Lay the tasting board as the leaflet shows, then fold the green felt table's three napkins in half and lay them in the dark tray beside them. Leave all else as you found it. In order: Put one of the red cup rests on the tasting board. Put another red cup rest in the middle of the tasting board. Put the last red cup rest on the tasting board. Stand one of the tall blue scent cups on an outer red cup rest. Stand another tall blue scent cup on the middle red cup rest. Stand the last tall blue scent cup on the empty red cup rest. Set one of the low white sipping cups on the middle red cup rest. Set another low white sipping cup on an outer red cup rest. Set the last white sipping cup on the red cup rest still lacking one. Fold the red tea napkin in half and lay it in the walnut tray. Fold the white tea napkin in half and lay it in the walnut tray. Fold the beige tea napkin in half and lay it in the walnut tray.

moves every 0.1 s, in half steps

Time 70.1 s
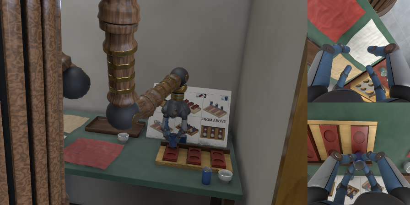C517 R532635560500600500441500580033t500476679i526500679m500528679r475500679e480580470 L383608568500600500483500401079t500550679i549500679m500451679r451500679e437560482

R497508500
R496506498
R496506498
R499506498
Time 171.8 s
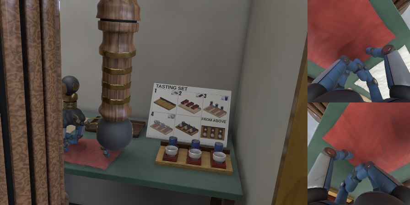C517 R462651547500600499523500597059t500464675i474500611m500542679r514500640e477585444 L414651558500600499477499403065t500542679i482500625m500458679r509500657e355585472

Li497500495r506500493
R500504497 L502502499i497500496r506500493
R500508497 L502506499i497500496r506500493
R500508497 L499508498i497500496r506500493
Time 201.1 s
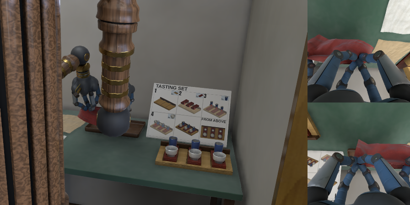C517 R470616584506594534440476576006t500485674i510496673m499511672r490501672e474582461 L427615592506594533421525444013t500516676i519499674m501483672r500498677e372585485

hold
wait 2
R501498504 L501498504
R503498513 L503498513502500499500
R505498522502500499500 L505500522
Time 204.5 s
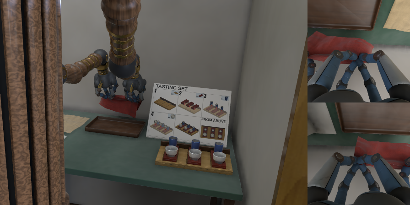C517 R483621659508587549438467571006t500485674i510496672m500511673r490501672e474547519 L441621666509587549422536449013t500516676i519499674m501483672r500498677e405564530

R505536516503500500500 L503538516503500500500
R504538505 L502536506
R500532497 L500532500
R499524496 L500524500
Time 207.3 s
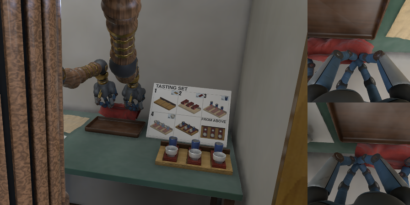C517 R482633655509587548438467571006t500485674i510496672m500511673r490501672e475547518 L441633663508587549422536449013t500516676i519499674m501483672r500498677e403565528

R499510470498502501500 L495512471
R497512471497502500500 L496510473497500500500
R497510471496500501500 L496512473496500501500
R496508470496500501500 L496510473496500501500
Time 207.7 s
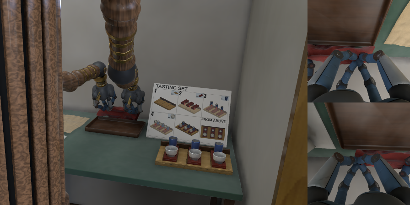C517 R482636649508588546439468572006t500485674i510496672m500511673r490501672e474553513 L440636657509588546422535448013t500516676i519499674m501483672r500498677e402568524

R497510471496500501500 L497510471496500501500
R497510471494500499500 L497510471496500501500
R497508471496500501500 L496508473496500501500
R498510468496500501500 L496508473494500502500
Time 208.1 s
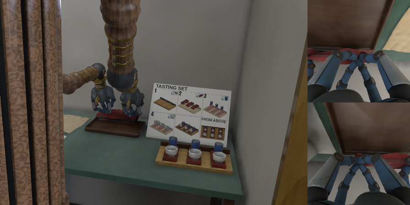C517 R481639643508590543439470573006t500485674i510496672m500511673r490501672e474557509 L439639651508590543421533447013t500516676i519499674m501483672r500498677e400570521

R497508471496500501500 L497510471
R497510471494500502500 L497510471496500501500
R499510470494500502500 L497510471494500502500
R499510470494500499500 L497510471494500502500
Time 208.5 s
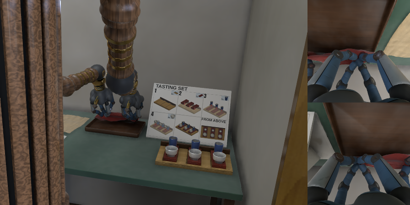C517 R481641637507591540439472574006t500485674i510496672m500511673r490501672e474560505 L438641645507591540421530446013t500516676i519499674m501483672r500498677e399572518

R499510470494500499500 L499510470496500501500
R499510470494500502500 L497510471494500499500
R499508473494500502500 L497508474493500501500
R500508474 L498508476
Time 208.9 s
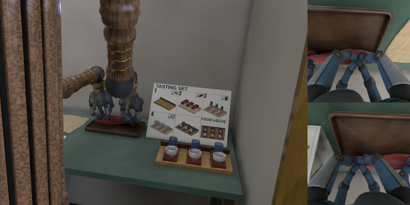C517 R480644631507593536439475575006t500485674i510496672m500511673r490501672e474562502 L438644639507593536421527445013t500516676i519499674m501483672r500498677e398573515

R501506479497500500500 L498508478497500503500
R500504484497500500500 L499506483
R500502487497500500500 L500502487497500500500
hold
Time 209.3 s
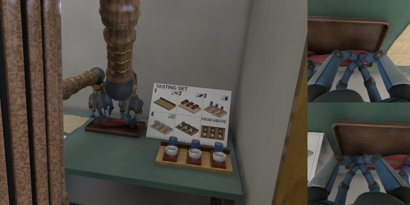C517 R480645628507594534439477576006t500485674i510496672m500511673r490501672e474564500 L438645635506594534421525445013t500516676i519499674m501483672r500498677e397574514

hold
hold
hold
R500498497
R500500500
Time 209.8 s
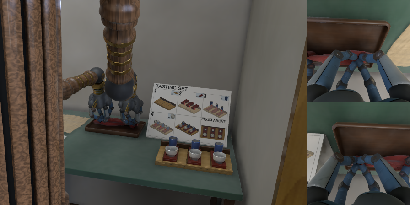C517 R480645628507594534439477576006t500485674i510496672m500511673r490501672e474564500 L438645635506594533421525445013t500516676i519499674m501483672r500498677e397574514

hold
hold
hold
R502500496498500501500 L499498496498500501500
R501500494496500501500 L499500493
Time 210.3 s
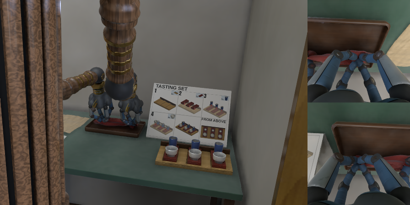C517 R480646628506594533439477576006t500485674i510496672m500511673r490501672e474564501 L438646635506594533421525444013t500516676i519499674m501483672r500498677e397574514

R501502492494500502500 L501502492496500501500
R500502490491500502500 L500504490491498502500
R500506487490500503500 L498504488488498502500
R499506486487500503500 L499508486487500503500
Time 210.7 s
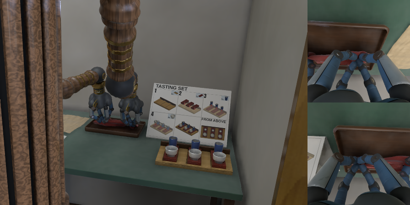C517 R480647626505596527440481577006t500485674i510496672m500511673r490501672e474562503 L438647633505596528421521443013t500516676i519499674m501483672r500498677e398573516

R499508483487500503500 L499508486487500503500
R500506484487498503500 L500508487487500503500
R500508484485498504500 L499510486484500503500
R500506487485500504500 L500508487484500503500
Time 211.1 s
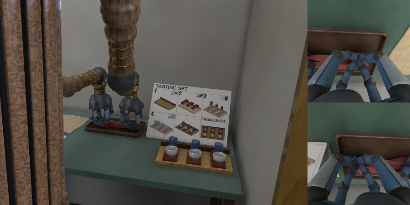C517 R480650623503598517439488579006t500485674i509496672m500511673r490501672e475558508 L438649630503598517420513441013t500516676i519499674m501483672r500498677e400570520

R501508489486500501500 L500506487487500503500
R501506489488500502500 L500508490490500503500
R500502490491500502500 L499504493491500502500
R501500492493500501500 L499502493493500501500
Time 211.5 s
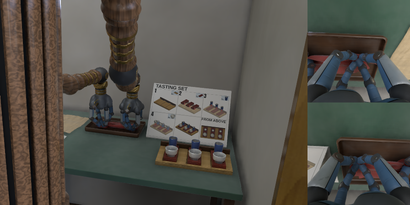C517 R480651621501600509440494579006t500485674i509496672m500511673r490501672e475553513 L438651628502600509420507440013t500516676i519499674m501483672r500498677e402568524

R501500494
hold
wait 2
Lr534502471
Rt500510493i485504489m500483488r516499489 Lt500487490i478501487m499515490r523502481
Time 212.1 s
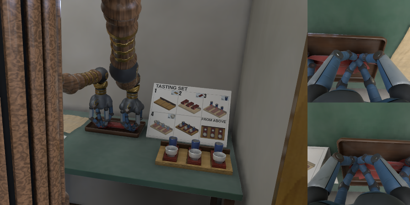C517 R480652621501600507440495580006t500485674i509496672m500511673r490501672e476551515 L438651628502600507420506440013t500516676i519499674m501483672r500498677e402567524

Rt500491501i508504501m500506500r492499501 Lt500507499i500501499m499496501r492502497
Rt500477504i529504506m500527505r472499506 Lt500524502i520501504m499478506r465502502
Rt500478504i533504507m500532506r467499507 Lt500526504i526500506m500473507r458502503
Rt500481504i527502506 Lt500520503i524500505r463501504
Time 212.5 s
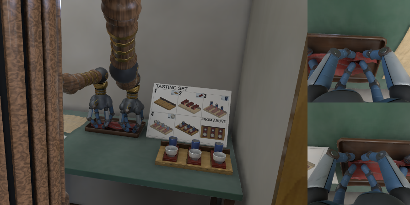C517 R480652621501600507440495580044t500468677i531499677m500531677r469500677e476551515 L437651628502600507420506440050t500536678i532500677m500467677r475500677e402567524

Rt500487503i513501502m500512502r488500502 Lt500508501i511500502m500490502r482500501
Rt500491502i508500502 Li503500500
Rt500493501i506500501 Lt500502501r499500500
Ri505500501
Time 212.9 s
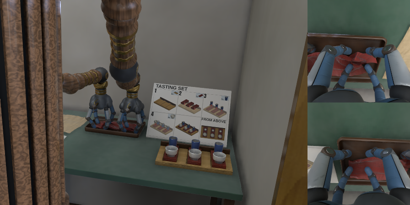C517 R480651621501600507440495580067t500456678i543500678m500543679r457500679e476551515 L438651628501600507420505440066t500543679i543500679m500457679r457500679e403567525

hold
Rt500499500i499500500m500498499r503500499
Rt500505499i493500498m500492498r508500497
Rt500510497i486500495m500486495r514500495
Rt500512496i483500494m500484494r516500494
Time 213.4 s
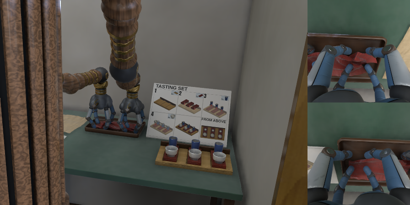C517 R480652620501600506440496580051t500462676i534500675m500533675r467500675e476551515 L438651628501600507420505440066t500543679i543500679m500457679r457500679e403567525

Rt500497502i506500503m500507503r493500503
hold
Ri512500504
Rt500494502i506500501m500505501
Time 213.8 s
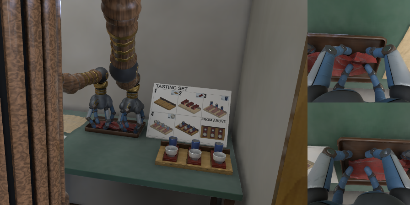C517 R480651621501600507440495580062t500460678i540500678m500542679r459500679e476551515 L438651628501600507420505440066t500543679i543500679m500457679r457500679e403567525

R501502494i505500501r498500500
R501504494t500495501
Ri504500501
R501502494t500495502 Lt500501500
Ri504500502
Ri504500502
Rt500496501 Lt500501501
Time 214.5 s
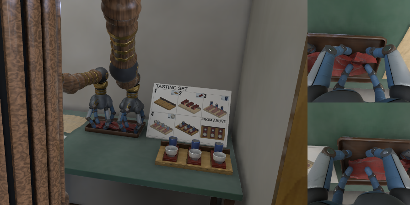C517 R480651621501600507440496580067t500456679i543500679m500543679r458500679e476550516 L438651628501600507420505440066t500543679i543500679m500457679r457500679e403567525

Rt500496501
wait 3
R499496493 L500494497
R501490492 L500488497
R499480493t500501500i503499500 L500478497t500500499
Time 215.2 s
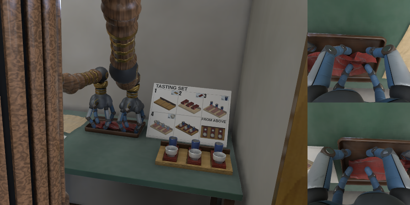C517 R480651620501600506440496580069t500454680i545500680m500543679r458500679e475552514 L438650628501600507420505440067t500544680i543500679m500457679r457500679e403567524

R498470494t500503499i499500499 L499470496t500499499
R498464491t500503499i498500499 L499464493
R498462488i497500499 L500460490498500501500
R497460487 L498460488
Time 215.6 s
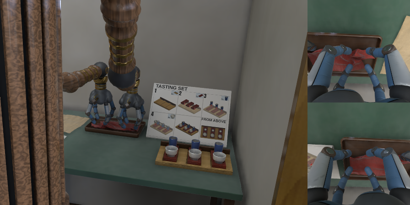C517 R479643619501600507440495579067t500457679i544500679m500543679r458500679e475555510 L437643627501600507420505440066t500543679i543500679m500457679r457500679e402568523

R497460484 L497460487
R497460484 L497462484
R497460484 L499462483
R497462484 L499460483
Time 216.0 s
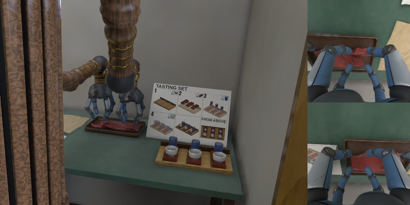C517 R479635616501600507440495580066t500457679i543500679m500543679r458500679e474559506 L437635624501600507420505440066t500543679i543500679m500457679r457500679e402570520

R497462484 L497462484
R497468484 L496468485
R499472486 L497472487
R498478488 L498478488
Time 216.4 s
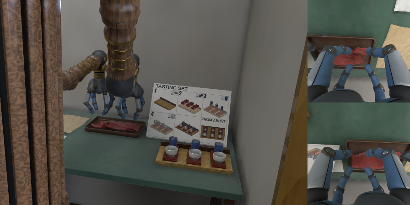C517 R478628613501600507440495579066t500457679i543500679m500543679r458500679e474562503 L436628621501600507420505440066t500543679i543500679m500457679r457500679e401571518

R499484493 L499484493
hold
R500496497
hold
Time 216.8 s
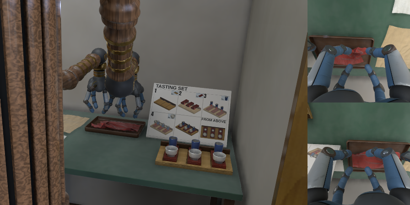C517 R478626612501600507440495580066t500457679i543500679m500543679r458500679e474562503 L436626620501600507420505440066t500543679i543500679m500457679r457500679e401571518

hold
B501501501
B506507507
B515518517
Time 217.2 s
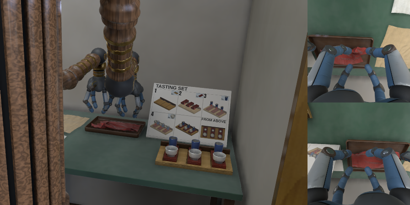C517 R476626614501600507439495579066t500457679i543500679m500543679r458500679e472562505 L435625621501600507421505439066t500543679i543500679m500457679r457500679e400571519

B524530528
L491504508 B530539537
B533543541
B532541538
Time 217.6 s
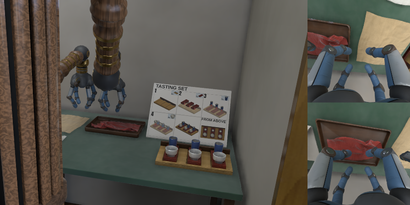C517 R447626637500600507431495572066t500457679i543500679m500543679r458500679e454561527 L405626640500600506427504432066t500543679i543500679m500457679r457500679e381570534

B527534532
R508494488501502502500 B518522522
B507509510
hold
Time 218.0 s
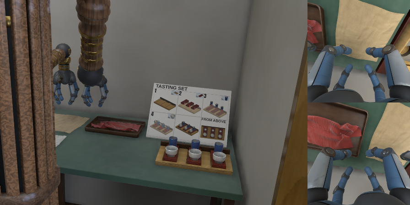C517 R425626650500600506427496568066t500457679i543500679m500543679r458500679e441562540 L382626650501600506432505427066t500543679i543500679m500457679r457500679e367571542

hold
hold
hold
R491502505
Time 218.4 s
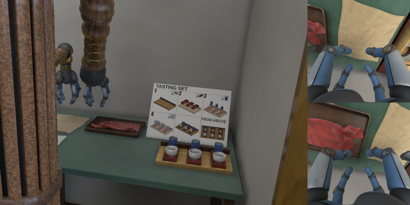C517 R427626648499600507427495568066t500457679i543500679m500543679r458500679e442562540 L385625649500600507432505427066t500543679i543500679m500457679r457500679e368571542

hold
hold
hold
hold
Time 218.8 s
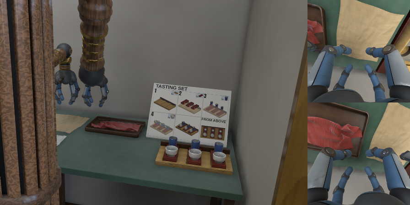C517 R426626649500600507427495568066t500457679i543500679m500543679r458500679e441562540 L384626649500600507432505427066t500543679i543500679m500457679r457500679e367571542

R503498497500496500500t500502500i498500500m500498500r502500500
R503500497500490500500t500505500i496500500m500495500r505500500
R506502498500484500500t500505500i496500500r505500500
R507504497499480498500t500505500i496500500m500495500r505500500
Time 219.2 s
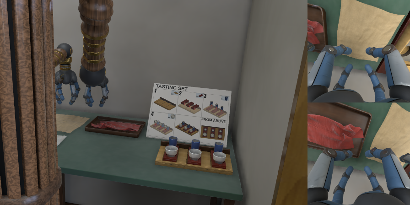C517 R427626649499600507422495563059t500461679i540500679m500539679r461500679e442562540 L384626649500600507432505427066t500543679i543500679m500457679r457500679e368571542

R509504495499474498500t500504500i496500500m500496500r504500500
R511504494500470500500t500502499i497500499m500496499r503500499
R512504493500468500500t500509497i488500496m500487495r513500495
R512504496499468498500t500501500i499500500m500498500r502500500
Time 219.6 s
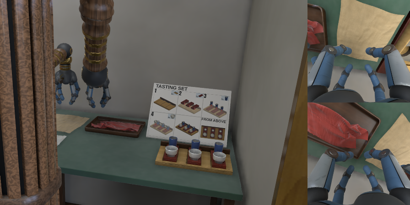C517 R429628648499600506411496545047t500466678i534500677m500533678r467500678e445562540 L384626649500600507432505427066t500543679i543500679m500457679r457500679e367571542

R512504496499468498500t500505498i493500497m500493497r508500497
R512506496499470498500t500496501i504500502m500506502r494500502
R511506494500470500500t500497501r495500502
R509504495500468500500
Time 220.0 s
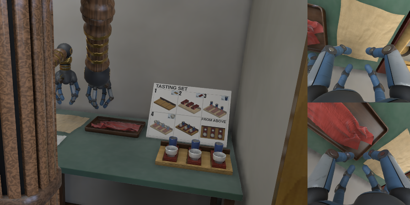C517 R431629647498600505403497522047t500466678i533500678m500533678r468500678e447563540 L384626649500600507432505427066t500543679i543500679m500457679r457500679e367571542

R512504496499468498500t500499501
R512504496499468498500
R511504494499470498500
R511506494499470498500
